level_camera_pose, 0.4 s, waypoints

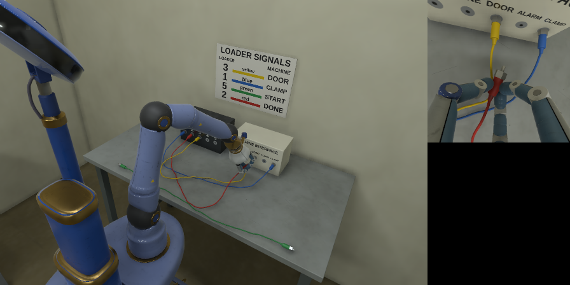R 169 786 995, 38 87 31, 61 1 -79, 7, tips 0 -17 145, 5 6 143, -7 7 143. Base. Camera 874, 2 55 83, 100 -3 0
R542697499538587531561501421007t500500500i500500500m500500500 B500500500

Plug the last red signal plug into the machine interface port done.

R540701518529587539580500440012t500529481i495478490m508478488
